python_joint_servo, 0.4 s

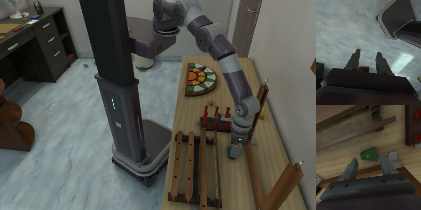R joints 115 84 12 39 0 46 -44, -162 -670 47, 1 0 -100, 94 33 1, 63. L joints 65 25 40 124 0 -10 65, 149 382 152, 0 0 -100, -76 -65 0, 47. Torso joints 808. Base. Camera -761 -763 745, 60 48 -65, 59 -80 -4
right.servo_j([2.004, 1.469, 0.204, 0.675, 0.007, 0.797, -0.776])
right.gripper.move(0.063)
left.servo_j([1.138, 0.444, 0.703, 2.170, -0.003, -0.175, 1.137])
left.gripper.move(0.047)
torso.move(0.808)
base.move(0.000, 0.000, 0.000)

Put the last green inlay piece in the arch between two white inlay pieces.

right.servo_j([2.002, 1.586, 0.161, 0.591, 0.002, 0.801, -0.770])
